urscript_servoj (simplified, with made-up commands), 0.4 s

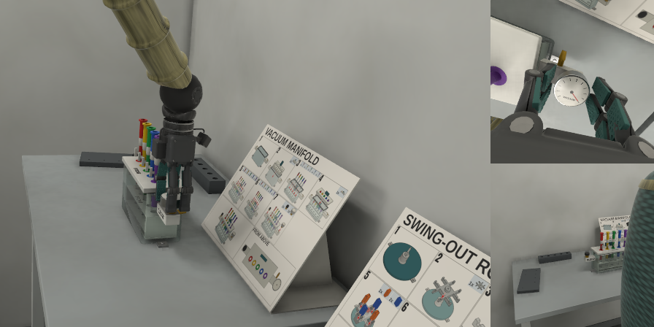R joints 146 42 5 115 -60 -44 34, 631 -427 133, -1 0 -100, -8 -100 0, 60. Torso joints 697. Camera 124 -1520 576, 51 82 -28, 86 -50 10
servoj([2.5534, 0.7277, 0.0790, 2.0076, -1.0397, -0.7683, 0.5861])
rq_move(118)
set_torso([0.697])

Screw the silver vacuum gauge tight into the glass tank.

servoj([2.6217, 0.7434, 0.0789, 2.0180, -1.0200, -0.8286, 0.5701])
set_torso([0.696])
